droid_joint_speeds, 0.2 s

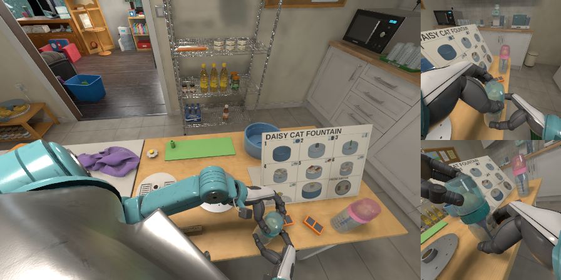R joints -23 -3 -25 103 -21 -10 81, 348 17 55, 41 80 -44, 89 -45 -1, 50, tips 15 12 124, 21 77 125, 4 78 125. L joints 3 23 -31 130 27 -62 48, 349 20 161, -9 -65 -75, -99 15 -1, 47, tips 16 -14 124, 25 -74 126, 6 -78 126. Torso joints 368. Base. Head 40 45. Camera 110 52 646, 54 45 -71, 64 -76 0

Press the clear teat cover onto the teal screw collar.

[0.01, 0.00, 0.00, 0.00, 0.00, -0.01, 0.00, 0.63, 0.000, 0.000, 0.000, 0.000, 0.000, 0.000, 0.000, 0.000, 0.000, -0.04, 0.01, -0.02, -0.10, 0.00, 0.12, -0.05, 0.68, 0.000, 0.000, 0.000, 0.000, 0.000, 0.000, 0.000, 0.000, 0.000, 0.000, 0.000, 0.000, 0.00, 0.00, 0.00]
